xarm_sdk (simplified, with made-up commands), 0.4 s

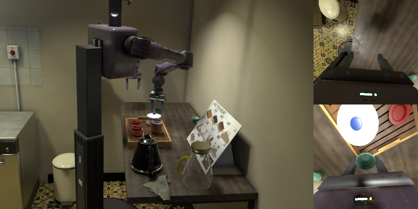R 397 4 963, 1 -1 -100, -56 83 -1, 54. L 397 299 1051, 0 0 -100, 93 -36 0, 74. Base. Camera -846 -1487 1640, 61 73 -31, 78 -62 6
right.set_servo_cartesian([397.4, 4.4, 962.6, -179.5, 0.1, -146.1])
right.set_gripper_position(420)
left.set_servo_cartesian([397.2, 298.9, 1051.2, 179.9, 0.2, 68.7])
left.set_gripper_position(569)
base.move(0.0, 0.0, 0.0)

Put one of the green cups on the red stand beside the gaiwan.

right.set_servo_cartesian([307.4, 35.5, 980.8, -179.6, -0.3, -136.8])
right.set_gripper_position(344)
left.set_servo_cartesian([396.7, 299.7, 1051.0, 179.8, 0.2, 68.7])
